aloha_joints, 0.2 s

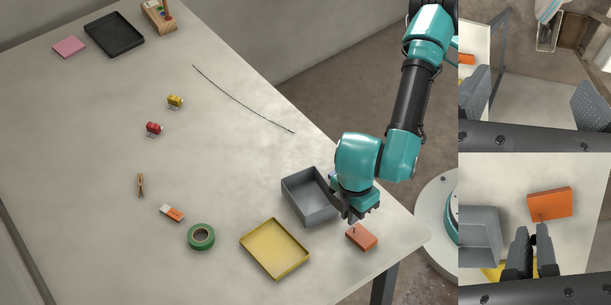R joints -24 73 47 -19 69 32, 790 57 877, 0 0 -100, 0 100 0, 9. L joints -7 23 93 -21 68 15, 604 317 1119, 0 0 -100, 0 100 0, 94. Camera 1404 612 2021, -34 -57 -75, -80 60 -9
[-0.115, 0.394, 1.621, -0.374, 1.193, 0.266, 1.00, -0.417, 1.282, 0.819, -0.339, 1.202, 0.564, 0.09]

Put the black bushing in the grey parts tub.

[-0.116, 0.394, 1.621, -0.374, 1.193, 0.266, 1.00, -0.380, 1.212, 0.891, -0.345, 1.191, 0.533, 0.00]
